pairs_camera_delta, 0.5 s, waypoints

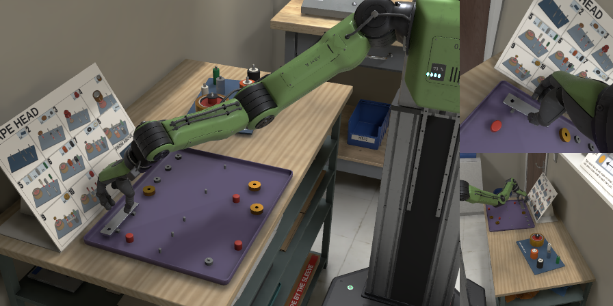R -260 123 1427, 2 84 54, -90 -21 37, 31, tips 15 25 124, 23 71 125, 6 72 125, -10 40 65. Base. Camera 918, -2 -84 -54

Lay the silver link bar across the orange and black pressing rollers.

position x=+1 y=+26 z=+16 rotation rx=+0.1 ry=-1.7 rz=-1.2 grip=+1 thumb thumb_x=+0 thumb_y=-2 thumb_z=+0 index index_x=+1 index_y=+0 index_z=+0 middle middle_x=+0 middle_y=-1 middle_z=+0 ring ring_x=+0 ring_y=+0 ring_z=+1 | base forward=+0 left=+0 turn_left=+0.0
